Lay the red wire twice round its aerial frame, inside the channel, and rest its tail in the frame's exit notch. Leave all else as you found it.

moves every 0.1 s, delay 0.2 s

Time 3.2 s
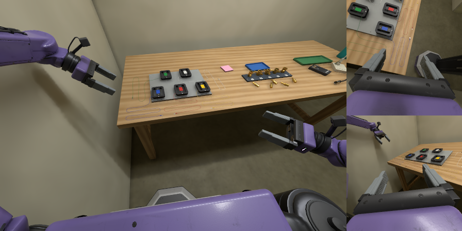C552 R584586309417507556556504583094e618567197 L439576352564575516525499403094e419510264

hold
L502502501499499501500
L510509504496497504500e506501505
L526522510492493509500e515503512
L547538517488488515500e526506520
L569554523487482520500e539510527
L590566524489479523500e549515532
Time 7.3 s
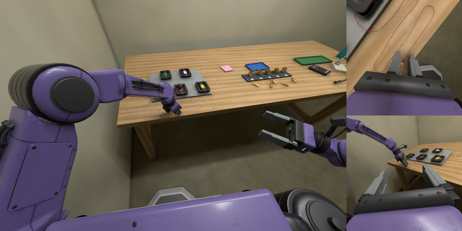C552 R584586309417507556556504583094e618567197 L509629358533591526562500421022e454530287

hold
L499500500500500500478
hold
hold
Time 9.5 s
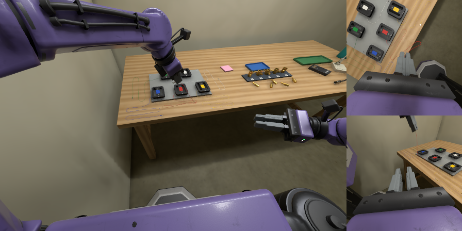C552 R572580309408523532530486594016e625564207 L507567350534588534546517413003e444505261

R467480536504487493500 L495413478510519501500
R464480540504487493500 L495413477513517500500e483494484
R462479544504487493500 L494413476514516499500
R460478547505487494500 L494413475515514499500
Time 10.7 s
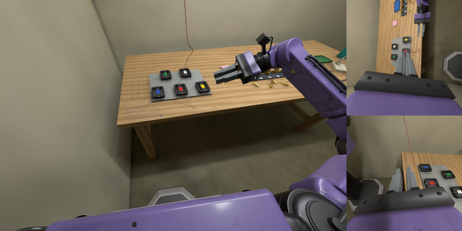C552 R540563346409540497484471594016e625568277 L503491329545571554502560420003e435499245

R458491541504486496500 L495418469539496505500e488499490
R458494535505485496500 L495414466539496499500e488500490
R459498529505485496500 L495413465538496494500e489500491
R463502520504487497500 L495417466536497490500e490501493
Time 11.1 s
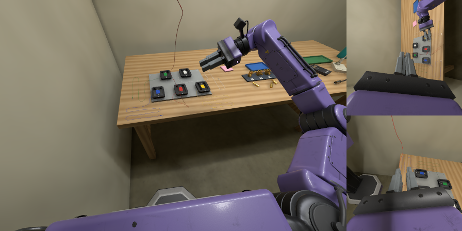C552 R528559360412544486470468590016e609565297 L502468321538550578494585448003e432499242

R468505513503491497500 L497426468532499488500e492500494
R476506507502495498500 L498443475524500490500e493501496
R484505503 L500461482517501492500e496500497
L501478490e497500499
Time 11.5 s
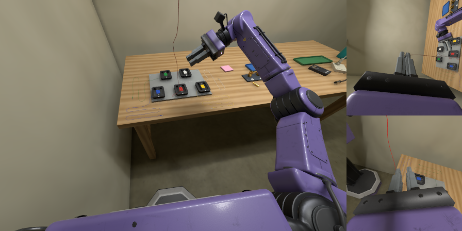C552 R517559367416548475456466583016e591561308 L500443311537515592502598483003e429498240

L501490496
L500496499502500499500
L500499500
hold
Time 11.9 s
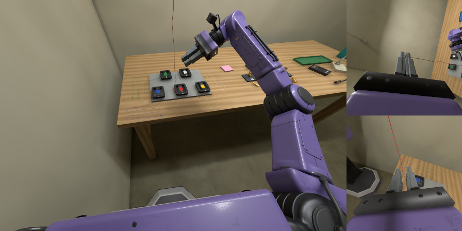C552 R512560368417549474454466582016e587561309 L500433307538499593509600497003e428498239

hold
L500499500
L500497499
L500495498
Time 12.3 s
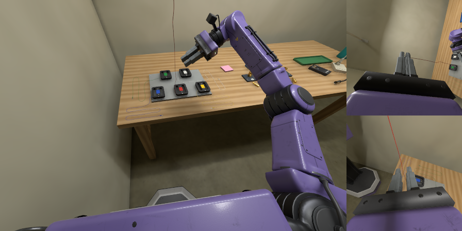C552 R512560368417549474454466582016e587561309 L500433307538499593509600498003e428498239

L500493497
L500493496
L500492496
L500492496
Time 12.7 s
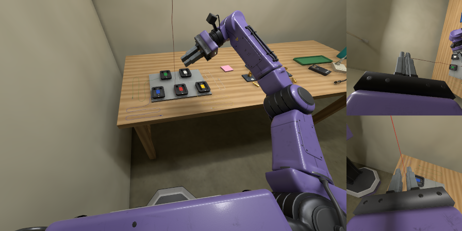C552 R512560368417549474454466582016e587561309 L500432306538499593509600498003e429498239

L499491496
L500501499
hold
hold
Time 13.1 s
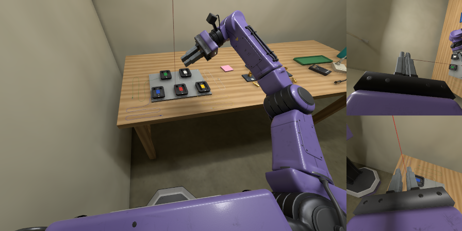C553 R512560368417549474454466582016e587561309 L500430306538499593509600497003e432498238

hold
hold
hold
hold
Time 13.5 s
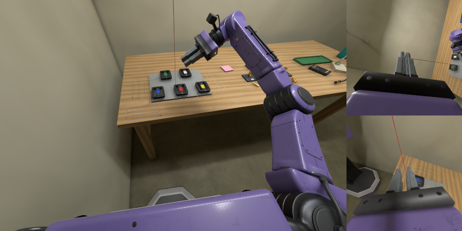C552 R512560368417549474454466582016e588561309 L500431306538499593509600498003e431498239

hold
hold
hold
hold
R489505497 L500499499
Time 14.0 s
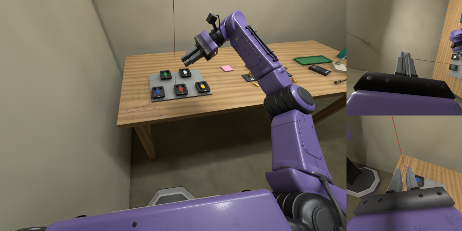C552 R512560368417549474454466582016e587561309 L500431306538499593509600498003e431498238

R479511493
R471516491
R470516491
R478511493
hold
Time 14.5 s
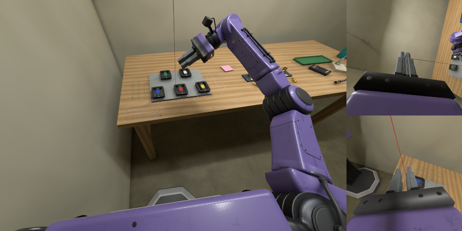C552 R508562367417549474454466582016e587562309 L500431306538499593509600497003e430498238

hold
R499501499
hold
R500500500500500500484
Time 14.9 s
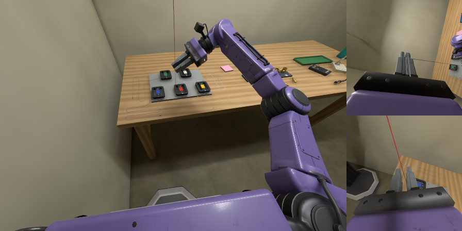C552 R503565365417549474454466582016e587563310 L500431306538499593509600498003e431498238

hold
hold
hold
R499500498 L499501499
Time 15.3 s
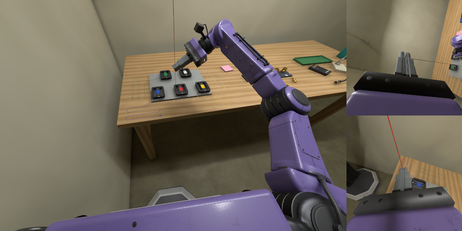C552 R503565365417549474454466582000e587563310 L500431306538499593509600498003e431498238

R498503493500501499500 L498507496498499502500e496501502
R496507486499503498500 L497516493496499505500
R493514475498505496500e524508491 L495525491493498508500
R490521465498507494500e530511487 L494531493491498510500e489502500
R486530457497509492500e532511485 L496529504490498509500e496502508
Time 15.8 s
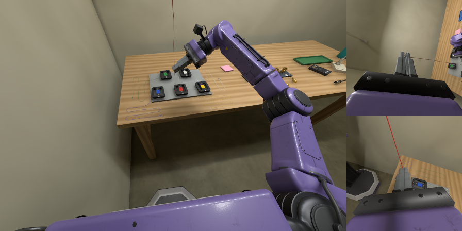C552 R502567363417550475455467583000e588564309 L499433305537501593507600496003e429498239

R484537454496511490500e531509484 L498525518490498507500e505504518
R483543455496512489500e527506485 L503524535491498502500e510504525
R483548458495513488500e521504487 L506526545491498499500e510505526
R484553461495513487500e516503490 L505535541488498500500e507505523
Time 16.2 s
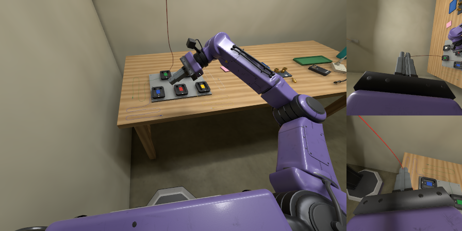C552 R498575352420556481460473588000e597567305 L498441306535513593498599486003e427499240

R485555465495514487500e510501493 L502542530484499504500e504504518
R488555470495515486500e506499496 L499548516480501506500e500503515
R491554475495515486500e501497499 L497550507477503507500
R495551480495516486500e498496501 L497549503476504505500
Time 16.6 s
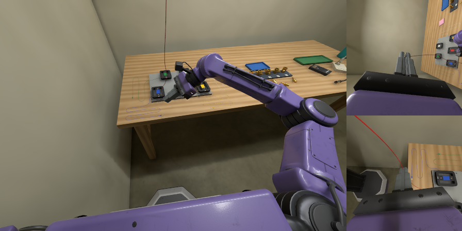C552 R492591340426566489470483594000e603568301 L499451318533526591497596474003e429500247

R498549485494516485500 L497548502475505504500
R502546488494516485500e492485504 L498545502476505502500
R505543490494516484500e488467504 L499542501477505500500
R511539491495516485500e486447500 L501539501479505499500
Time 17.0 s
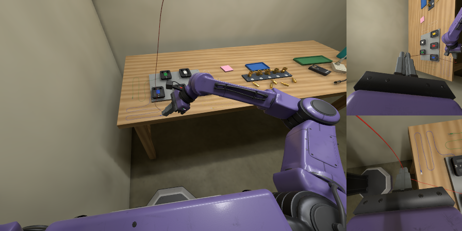C552 R491607334435576496484492598000e603567301 L499466319534548581491587452003e428502251

R518535493495515486500e485436495 L503534500481505498500
R525527495497511490500e492445490 L505527499484504498500
R528519495e500462487 L506519498488503499500
R522510496499503497500e504480490 L506511498
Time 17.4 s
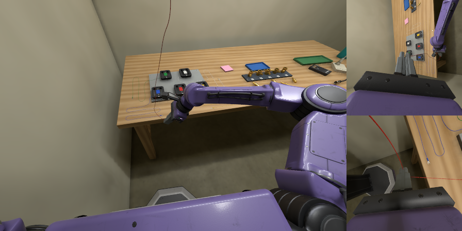C552 R494619331447585501499499600000e600555302 L499478320539564566488575435003e427503255

Re504491494
hold
hold
hold
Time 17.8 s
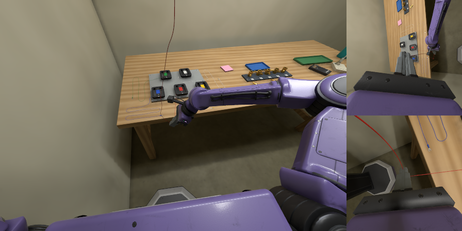C552 R500622331450587502504499600000e599545299 L501482319540569560487569429003e427504257

hold
hold
hold
L500499499
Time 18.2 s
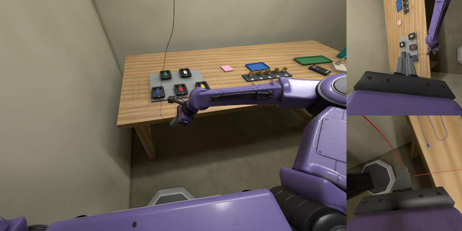C552 R500622331451587502504500600000e600545299 L501482319540569560487569429003e428504257

hold
hold
hold
hold
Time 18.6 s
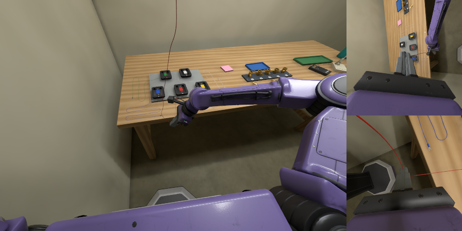C552 R500622331451587502504500600000e600545299 L501482319540569560487569429003e428504257

hold
hold
hold
hold
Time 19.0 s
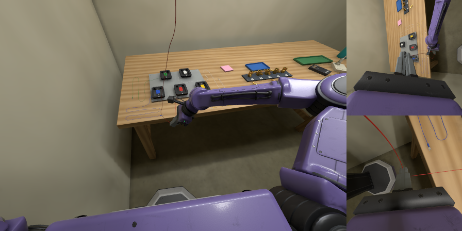C552 R500622331451587502504500600000e600545299 L501482319540569560487569429003e428504257

hold
hold
hold
hold
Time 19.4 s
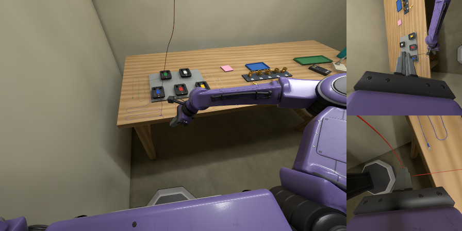C552 R500622331451587502504500600000e600545299 L501482319540569560487569429003e428504257

hold
hold
hold
hold
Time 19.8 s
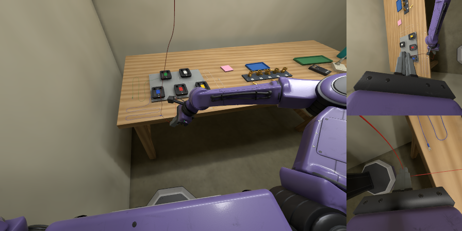C552 R500622331451587502504500600000e600545299 L501482319540569560487569429003e428504257

hold
hold
hold
hold
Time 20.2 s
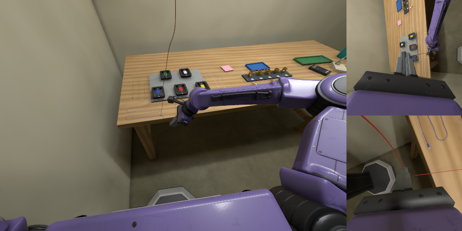C552 R500622331451587502504500600000e600545299 L501482319540569560487569429003e428504257

hold
hold
hold
hold
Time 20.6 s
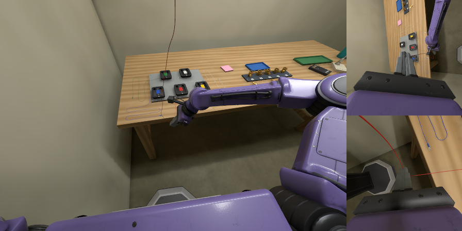C552 R500622331451587502504500600000e600545299 L501482319540569560487569429003e428504257

hold
hold
hold
hold
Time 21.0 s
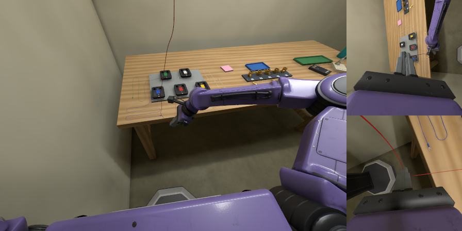C552 R500622331451587502504500600000e600545299 L501482319540569560487569429003e428504257

hold
hold
hold
hold
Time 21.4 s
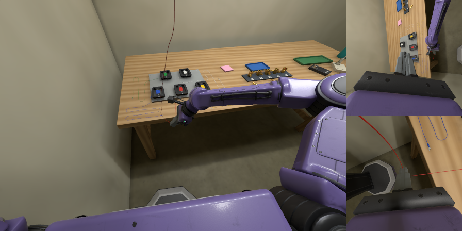C552 R500622331451587502504500600000e600545299 L501482319540569560487569429003e428504257

hold
hold
hold
hold
hold
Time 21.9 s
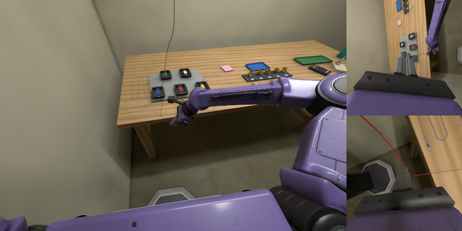C552 R500622331451587502504500600000e600545299 L501482319540569560487569429003e428504257

hold
hold
hold
hold
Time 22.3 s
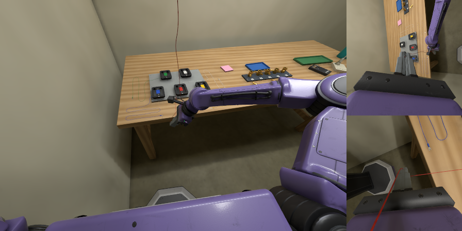C552 R500622331451587502504500600000e600545299 L501482319540569560487569429003e428504257

hold
hold
hold
hold
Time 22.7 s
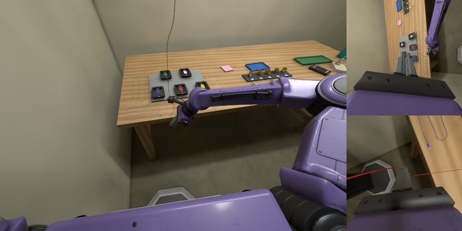C552 R500622331451587502504500600000e600545299 L501482319540569560487569429003e428504257

hold
hold
hold
hold
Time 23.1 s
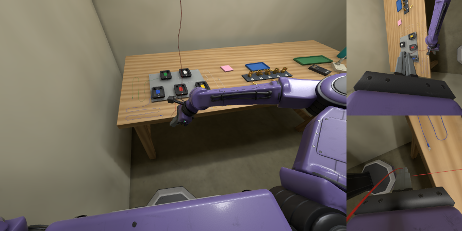C552 R500622331451587502504500600000e600545299 L501482319540569560487569429003e428504257

hold
hold
hold
hold
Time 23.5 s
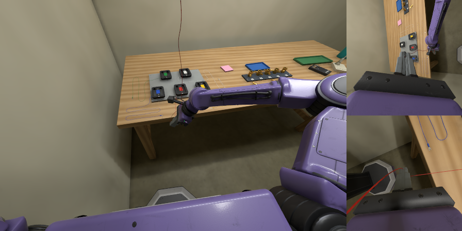C552 R500622331451587502504500600000e600545299 L501482319540569560487569429003e428504257

hold
hold
hold
hold
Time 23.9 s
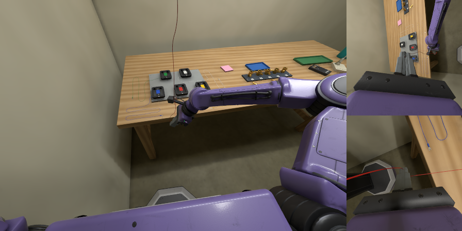C552 R500622331451587502504500600000e600545299 L501482319540569560487569429003e428504257

hold
hold
hold
hold
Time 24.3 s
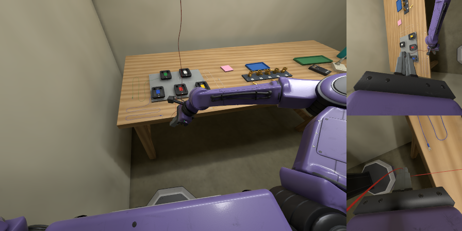C552 R500622331451587502504500600000e600545299 L501482319540569560487569429003e428504257

hold
hold
hold
hold
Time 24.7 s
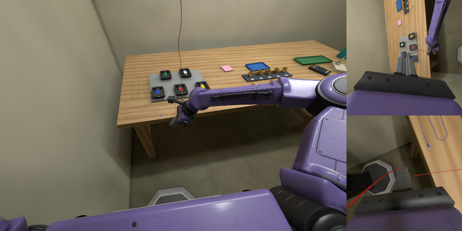C552 R500622331451587502504500600000e600545299 L501482319540569560487569429003e428504257

hold
hold
hold
hold
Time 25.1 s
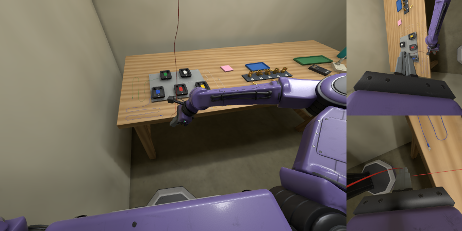C552 R500622331451587502504500600000e600545299 L501482319540569560487569429003e428504257

hold
hold
hold
hold
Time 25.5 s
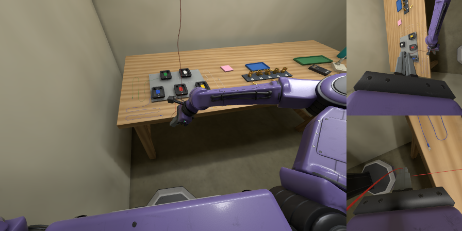C552 R500622331451587502504500600000e600545299 L501482319540569560487569429003e428504257

hold
hold
hold
hold
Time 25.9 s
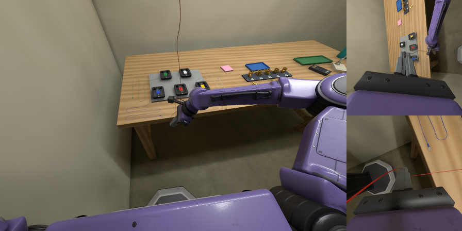C552 R500622331451587502504500600000e600545299 L501482319540569560487569429003e428504257

hold
hold
R509500498e508498494 L509499499498501495500
R521500499e514495488 L519499499496503491500
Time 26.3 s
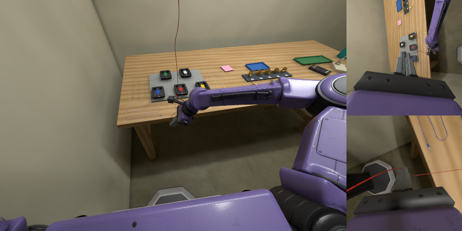C552 R500622331451587502504500600000e600545299 L501482319540569560487569429003e428504257

R540499501e526493477 L531499501493504485500
R555499504 L536499503492504483500
R566499510 L530501505493504484500
R571499516 L518502506495503487500
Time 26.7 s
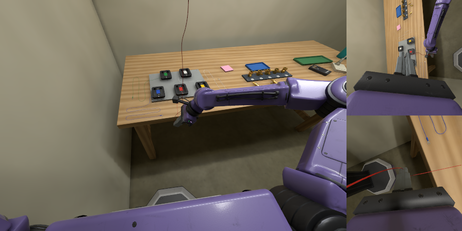C552 R507622331451587502504499600000e603544296 L506482320548568556492567426003e429505259

R572499524 L508506507495502490500
R570500531e531525473 L503509509494500491500
R567500538500501500500 L506511512492498490500
R565501544499503500500 L513512516491497488500
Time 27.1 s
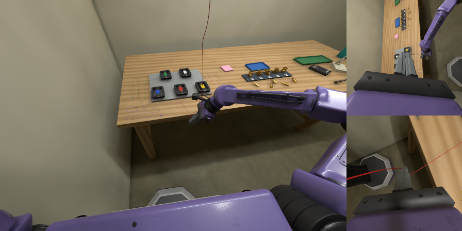C552 R528622336450587502504500600000e615547285 L512482321558564550498563422003e429506262

R560500551499504499500 L518513519489497487500e502505509
R555500557500506499500 L520514522489497487500e505504508
R548500562500506499500 L519514524490496489500e510504508
R543500566500507499500 L518514525492495492500
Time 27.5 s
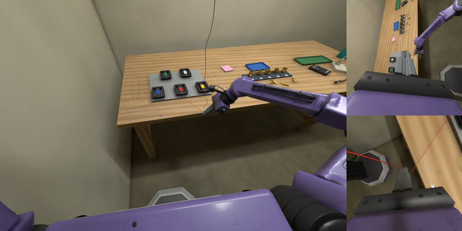C552 R547622349450586503506500600000e621553280 L516486326564561546508554416003e428508265

R536500570500509499500 L516516524495494497500
R529499571500511499500 L515518522496494500500
R520497567501511500500 L512517516
R513495561501511500500e465510534 L508515510499496501500
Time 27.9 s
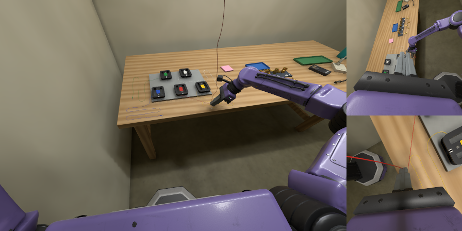C552 R559622369451587506514501599000e616553287 L521491333567560544516546413003e432509267

R507492554501511501500 L505511504499497501500e503498497
R503490550502510502500 L504510500e502496494
R501490548503510506500 L505512497499498502500e500496494
R498492548505510511500 L505515496498498502500
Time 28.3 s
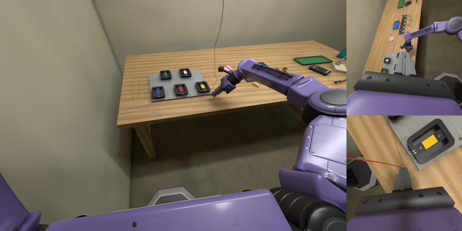C552 R564621387451586511524501597000e605555298 L524495337564562546519545413003e435510268

R496494545506511516500 L504517495498499503500
R493496540508512519500 L503519494497500503500
R492497537509514520500 L503521492496501503500
R491498537509517518500 L503523490495502504500e497498495
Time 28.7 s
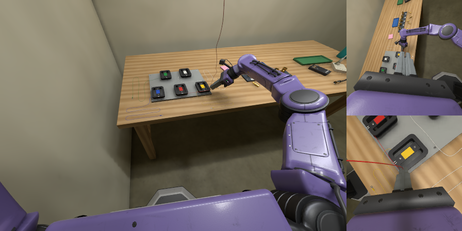C552 R563618401443580520534500594000e595561306 L525500336562564546519544412003e434509267

R487499539508520515500 L503528489494503504500e496498496
R483499542506524511500 L501532490493503505500
R477499543505526507500 L499535490492502504500
R474500543503527504500 L497537491492501504500e492498495
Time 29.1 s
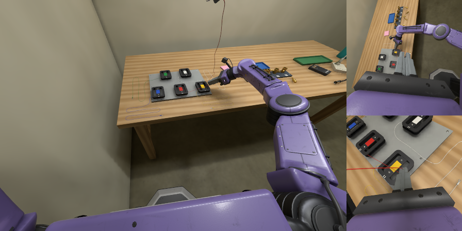C552 R560617412435566537549500587000e591568308 L526507333560568541516540410003e433508266

R470500541502528502500 L496537492493501503500
R467500539502528501500 L494536493494500503500
R464501535503528501500 L492534495494500504500
R461503532504527502500 L490532497495500505500
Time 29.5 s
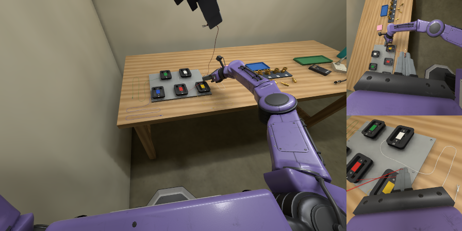C552 R553618424444562555571501571000e585569311 L525518330558573535513534407003e430508265

R461502527506525503500 L489528498496501506500
R461500523508522504500 L488523498498502508500
R459498518509516504500 L486518497500503509500
R457497515509510504500 L484512497501503510500
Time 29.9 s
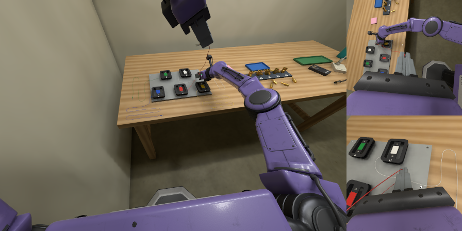C552 R542619433460560570587501549000e575568313 L523527329555578531511530405003e428508265

R453497511507504503500 L482508498501503510500
R452498507 L480503498501503510500
R452499503503501501500 L480501498501503510500e496500498
R452501499 L480500497501503510500
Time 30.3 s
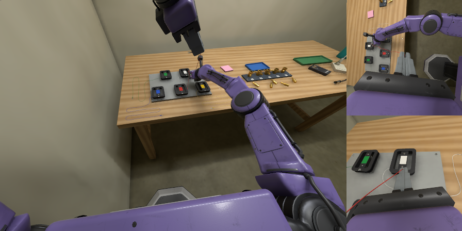C552 R529618437466552578592501540000e565568315 L518531329548582530505532405003e426508264

R453505495 L480501495500504510500
R454508490501500500500 L481503493500506510500
R455508484498500499500 L482502489499507511500
R458507479495499497500e474477495 L483499486499509512500
